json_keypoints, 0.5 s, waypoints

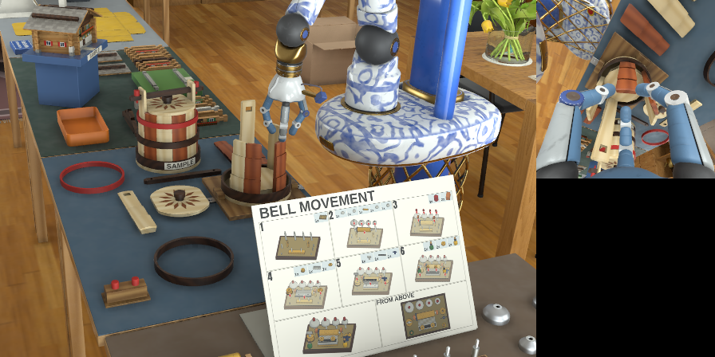R 388 71 197, 0 -7 -100, 100 -8 1, 36, tips 0 -25 146, 22 13 147, -23 14 146. Base. Camera 1337 1449 899, -50 -75 -44, -84 53 4
{"arm": {"points": [387.7, 78.7, 317.0, 360.3, 72.9, 197.1, 415.7, 68.7, 197.5], "thumb": [0.0, -25.3, 146.3], "index": [21.6, 12.5, 146.5], "middle": [-23.3, 13.8, 146.4]}, "base": [0.0, 0.0, 0.000]}

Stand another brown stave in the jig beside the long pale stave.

{"arm": {"points": [388.5, 69.3, 315.3, 361.1, 74.1, 195.4, 415.1, 64.4, 195.2], "thumb": [0.0, -25.4, 146.5], "index": [22.0, 12.4, 146.9], "middle": [-21.9, 13.0, 146.4]}, "base": [0.2, -0.1, 0.000]}
